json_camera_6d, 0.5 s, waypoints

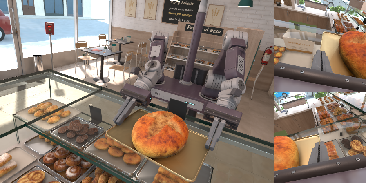R -67 101 648, -52 72 -46, -83 -30 46, 2. L 229 168 582, -52 70 -48, -83 -30 47, 2. Camera 400, 10 -91 -40
{"right": {"position": [-0.067, 0.101, 0.648], "rotation": [-0.194, -0.624, -0.757, -0.833, -0.302, 0.463], "gripper": 0.002}, "left": {"position": [0.229, 0.168, 0.582], "rotation": [-0.184, -0.646, -0.741, -0.832, -0.299, 0.467], "gripper": 0.002}}

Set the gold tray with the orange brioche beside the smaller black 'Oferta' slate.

{"right": {"position": [-0.063, 0.119, 0.664], "rotation": [-0.197, -0.624, -0.756, -0.834, -0.299, 0.464], "gripper": 0.000}, "left": {"position": [0.232, 0.185, 0.597], "rotation": [-0.183, -0.644, -0.743, -0.837, -0.294, 0.461], "gripper": 0.000}}
